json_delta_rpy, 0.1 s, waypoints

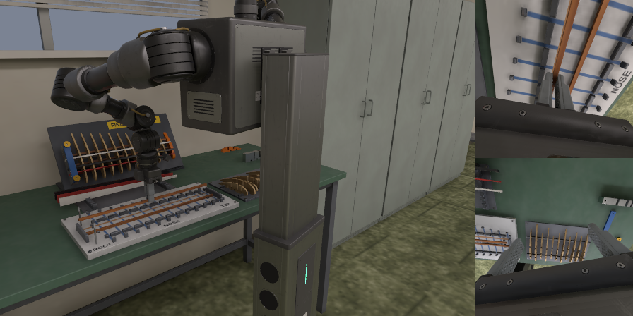R 493 -387 1139, 0 0 -100, 13 -99 0, 110. L 390 103 881, 0 0 -100, -98 21 0, 7. Base. Camera -561 812 1383, 59 -75 -29, -79 -62 0

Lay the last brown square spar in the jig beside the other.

{"right": {"position": {"x": -0.8, "y": 0.2, "z": 0.5}}, "left": {"position": {"x": -0.5, "y": -0.3, "z": -5.3}, "rotation": {"roll": 0.0, "pitch": 0.6, "yaw": 0.3}, "grip": 0.00}}
